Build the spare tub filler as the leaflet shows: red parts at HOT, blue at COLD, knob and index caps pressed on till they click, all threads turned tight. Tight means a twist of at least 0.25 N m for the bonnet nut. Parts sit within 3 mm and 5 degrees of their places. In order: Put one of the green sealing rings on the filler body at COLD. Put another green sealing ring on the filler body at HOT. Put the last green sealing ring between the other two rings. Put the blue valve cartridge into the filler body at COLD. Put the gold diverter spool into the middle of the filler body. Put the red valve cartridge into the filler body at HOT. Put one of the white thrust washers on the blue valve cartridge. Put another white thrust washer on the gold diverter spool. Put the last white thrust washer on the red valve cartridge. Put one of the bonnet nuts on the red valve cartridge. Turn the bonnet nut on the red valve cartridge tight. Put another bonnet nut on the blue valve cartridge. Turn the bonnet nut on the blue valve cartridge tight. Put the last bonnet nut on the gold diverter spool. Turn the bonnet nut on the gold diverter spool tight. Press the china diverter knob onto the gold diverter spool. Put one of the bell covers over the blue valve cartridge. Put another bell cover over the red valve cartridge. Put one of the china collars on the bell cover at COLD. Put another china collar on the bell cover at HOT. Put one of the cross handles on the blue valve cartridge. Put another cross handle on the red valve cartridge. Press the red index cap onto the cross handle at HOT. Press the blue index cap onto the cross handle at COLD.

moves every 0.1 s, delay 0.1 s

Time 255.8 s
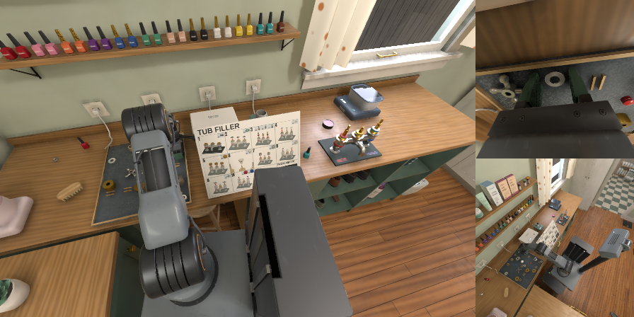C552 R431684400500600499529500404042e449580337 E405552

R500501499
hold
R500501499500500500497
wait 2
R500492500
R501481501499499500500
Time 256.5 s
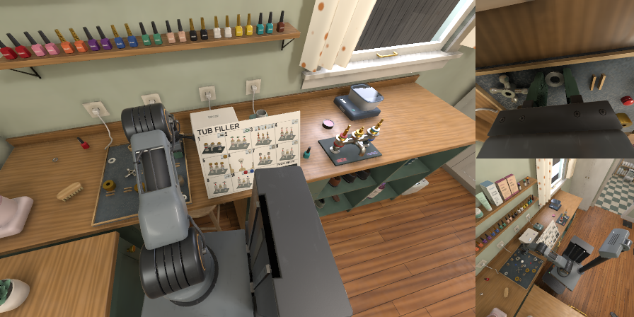C552 R431684399500600500529500404030e449579337 E405552

R505466505500494500500
R510457509500489500500
R514449513500483500500
R517445515500479500500
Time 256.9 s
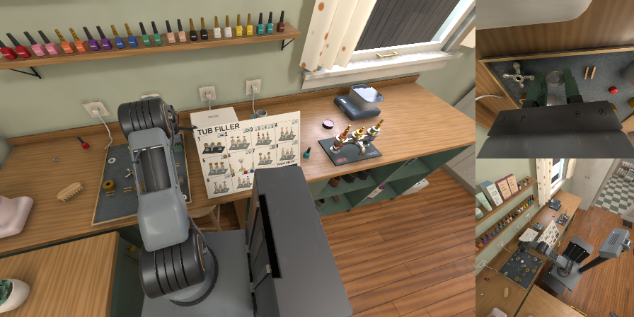C552 R433671401500600499537499407030e451573334 E405552

R520443516500477500500
R523445514500477500500
R527446511500477500500
R531448507499477500500
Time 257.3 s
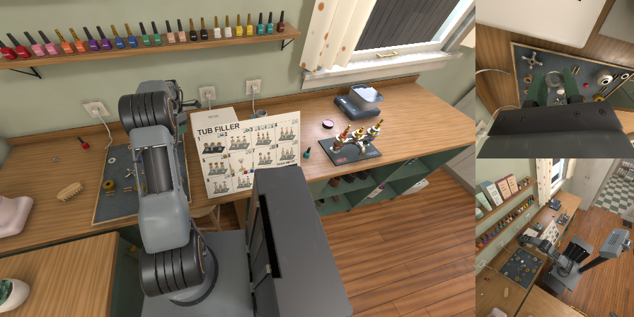C552 R440651407500600500561500421030e457566331 E405552

R536449503499478500500
R538451500500478500500
R539455497500479500500
R539459496500481500500
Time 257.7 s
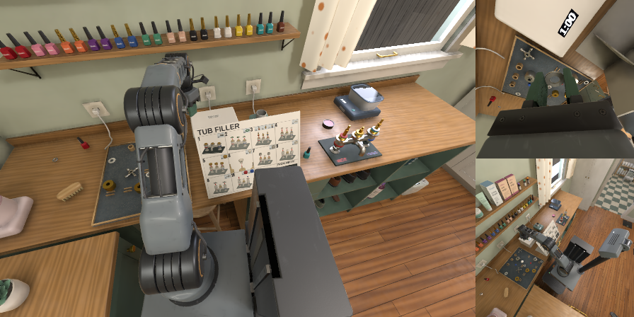C552 R456626409499600499586500449030e464561327 E405552

R535466496500485500500
R528473495500488500500
R519482496499491499500
R512489498500495499500
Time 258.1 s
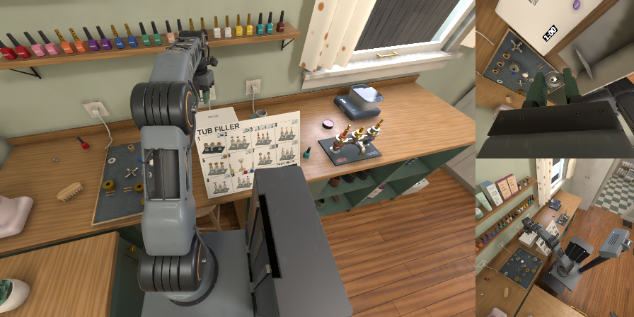C552 R471610408499600499596501471030e470557323 E405552

R506496499500498500500
hold
hold
hold
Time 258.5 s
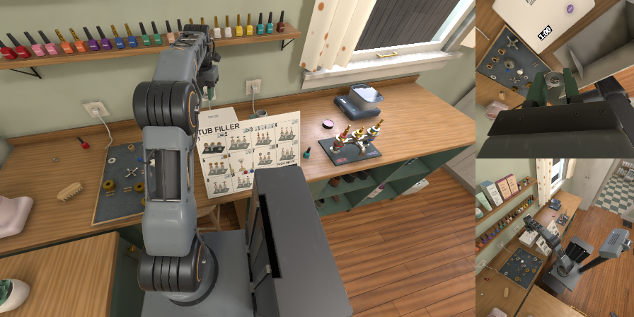C552 R474608407499600499597501476030e471556323 E405552

hold
hold
B496500500
B488500499
B478500499
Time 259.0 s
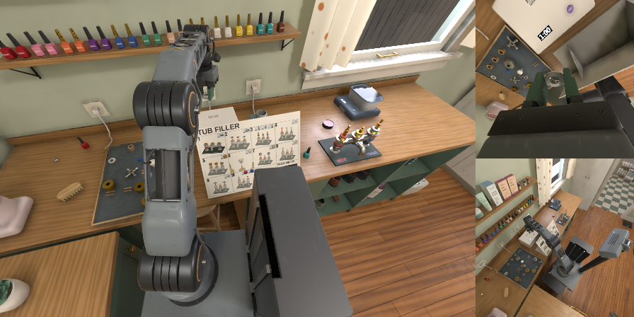C552 R474608407499600499597501476030e472556323 E405552

B469500499
B462500499
B454500498
B447500497
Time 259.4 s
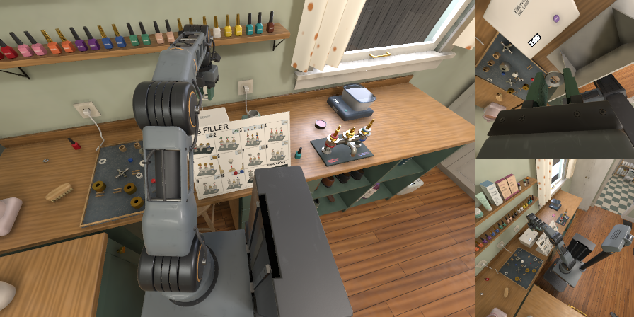C552 R474608407499600499597501476030e471556323 E405552

B442500497
B437500497
B433500497
B430500497
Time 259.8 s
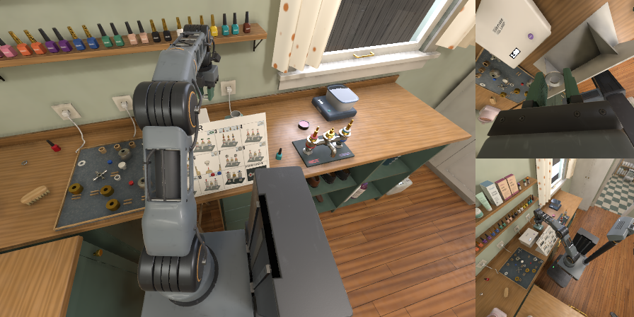C552 R474608407499600499597501476030e471556323 E405552

B429500496
B428500496
B430501497
B432500497
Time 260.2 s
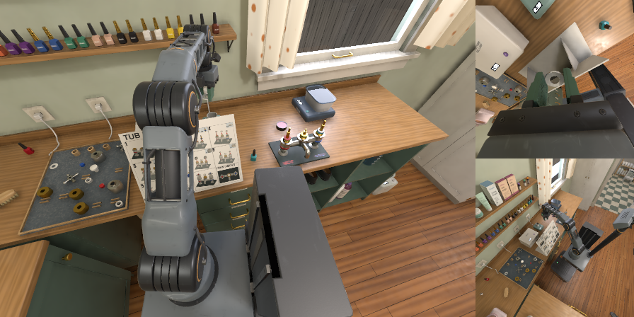C552 R474608407499600499597501476030e475556323 E405552

B435500498
B440500498
B446500497
B452500498
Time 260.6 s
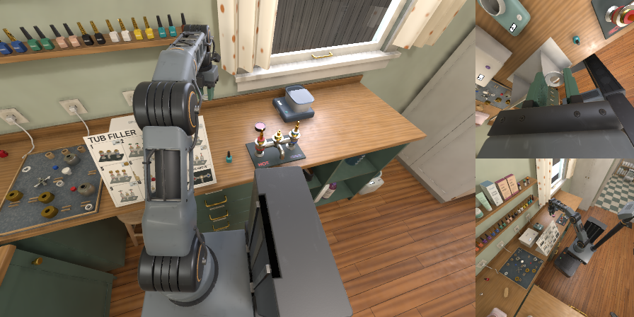C552 R474608407499600499597501476030e471556322 E405552

B459500499
B468500499
B476500499
B485500499
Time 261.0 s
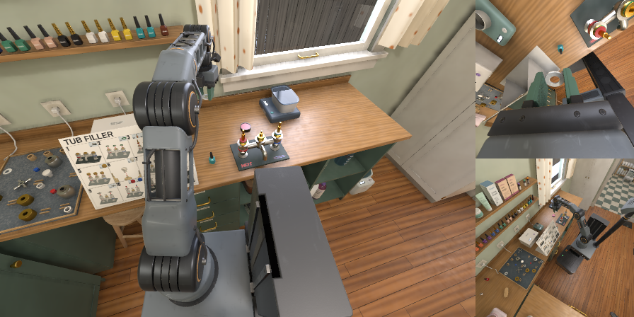C552 R474608407499600499597501476030e471556323 E405552

hold
hold
hold
R507505500500498500500 B500500500
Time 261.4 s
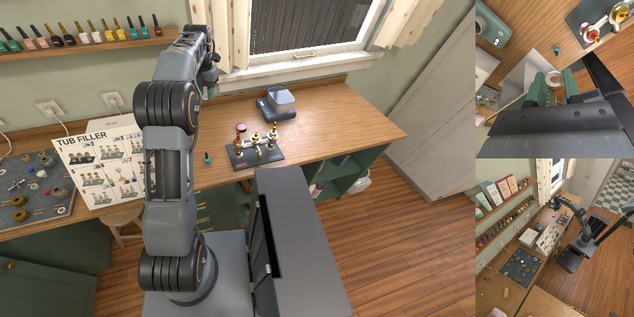C552 R474608407499600499597501476030e471556323 E405552

R517511499500496500500
R528520498500494500500
R536526498500491500500
R544531497500488500500
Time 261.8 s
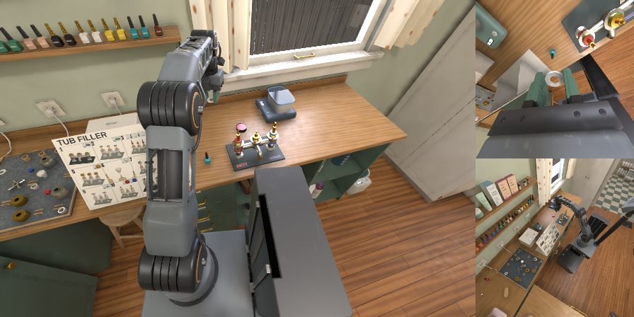C552 R481612406499600499598501481030e474556323 E405552

R549534496500487500500
R550536495500486500500
R549536496500484500500
R547536496500484499500
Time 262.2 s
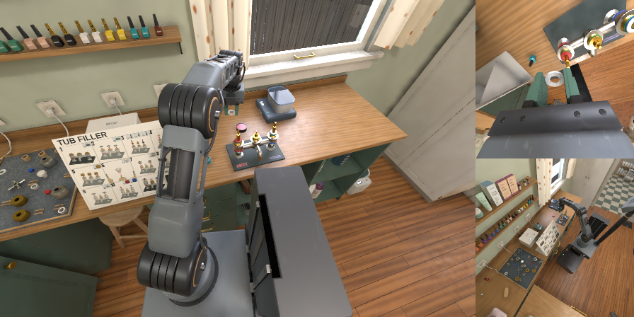C552 R500627405499600499600501500030e482559324 E405552

R543535497501485499500
R536531497501487500500
R528525498500489500500
R519517499500492499500
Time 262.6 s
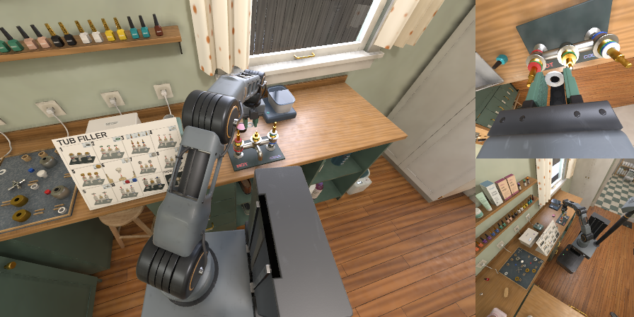C552 R519641403499600499598502522030e491566328 E405552

R512511500500495499500
R506505499
hold
hold
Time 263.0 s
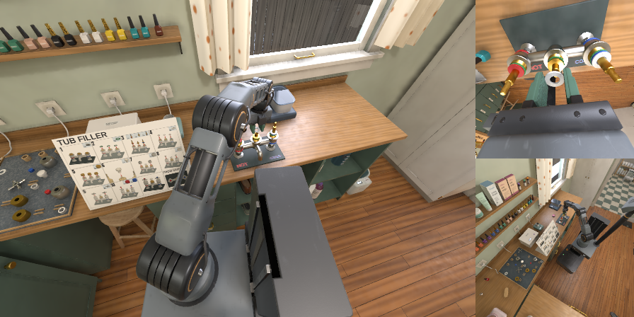C552 R525647403499600499595501530030e494569329 E405552

hold
hold
hold
hold
R500504501500507500500
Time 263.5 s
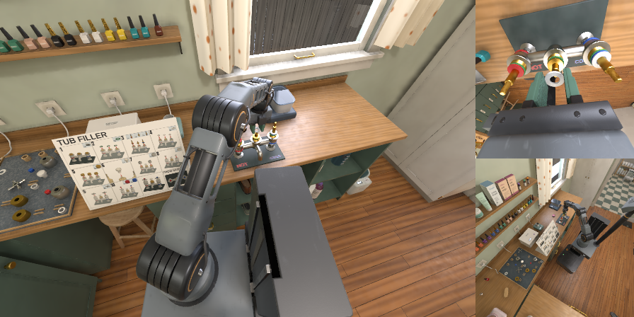C552 R525647403499600499595501530030e494569329 E405552

R500509501500515500500
R500511501500521500500
R500511500501523500500
R500509499500521500500
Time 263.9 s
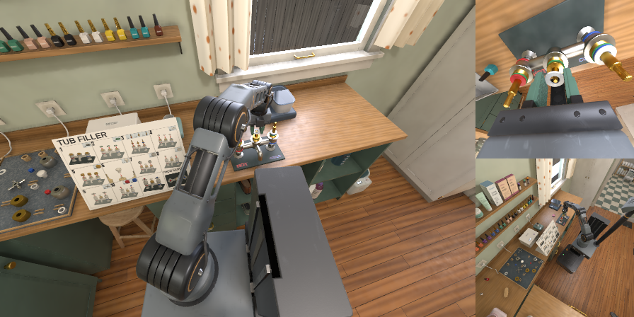C552 R525650403499600499600501507030e494570330 E405552

R500507499500516500500
R500504500500509500500
hold
hold
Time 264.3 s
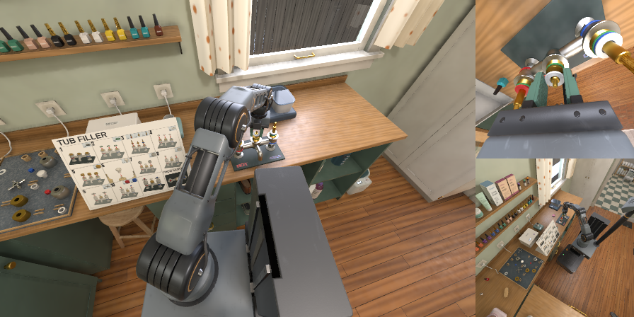C552 R525653403499600499599501487030e494571330 E405552

R500503500
R500507500
R500508500
R500506500500500500514
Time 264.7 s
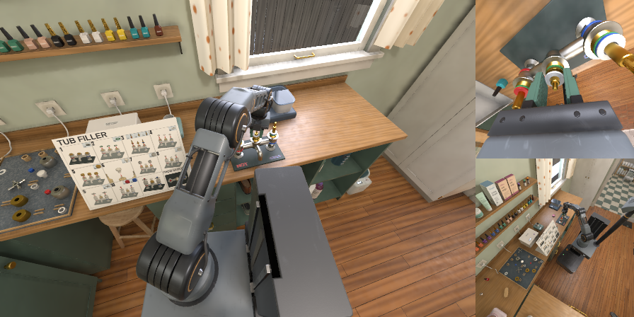C552 R525654403499600499599501487030e495572331 E405552

hold
R500501500
hold
hold
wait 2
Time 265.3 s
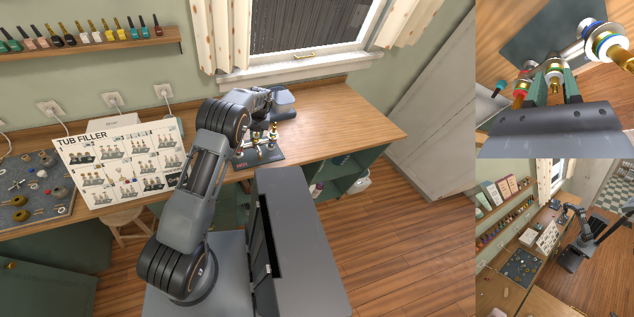C552 R525656403499600499599501487030e495573331 E405552

hold
hold
hold
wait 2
R500491500
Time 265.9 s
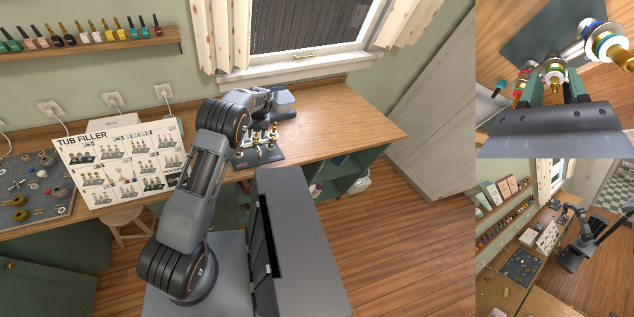C552 R525656403499600499599501487044e495573331 E405552

R499481500
R494470500500501500500
R487465499499503500503
R472464498497506501500
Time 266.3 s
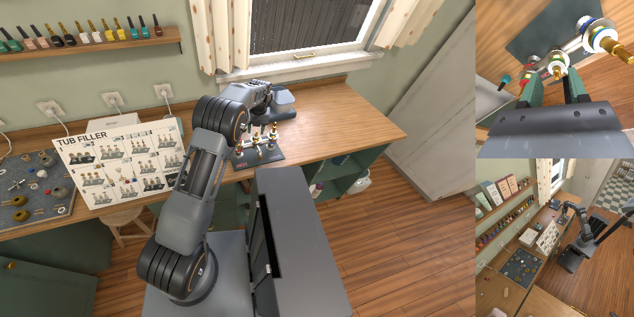C552 R523647403499600499599501486044e494570330 E405552

R458467496496508501500
R449470496496510501500
R447471496495511501500
R446471496495511502500
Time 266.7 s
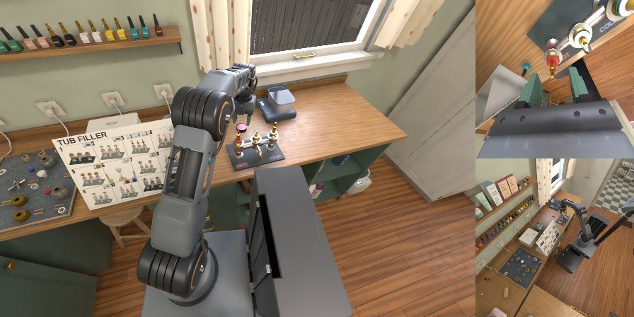C552 R505633402498600494596501473047e486562326 E405552

R445471496495511502500
R445471496495511502500
R444471496495510502500
R446472496495510502500
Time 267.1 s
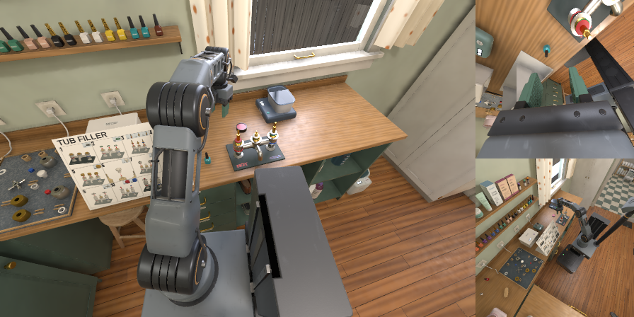C552 R482620400494599488591500458047e476557323 E405552

R449473497496510502500
R456477497497509502500
R465482497497507502500
R476487498498505502500
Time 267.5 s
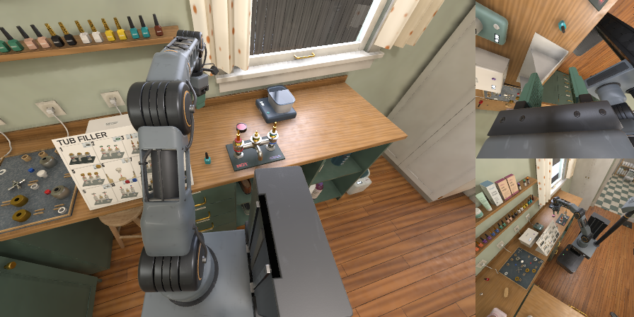C552 R462610399490598483584499446047e469556322 E405552

R485492500499503501500
R493496500499501501500
hold
hold
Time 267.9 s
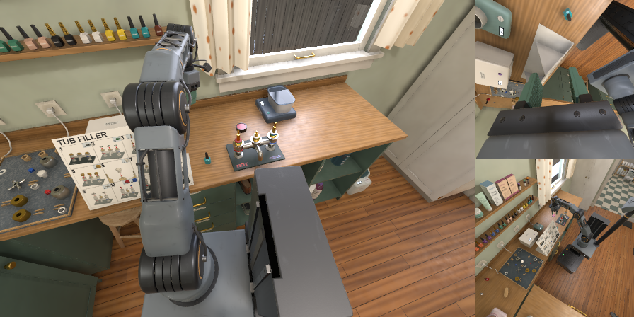C552 R456607399488598482582500443047e466557323 E405552

hold
hold
B502500500
B507500500
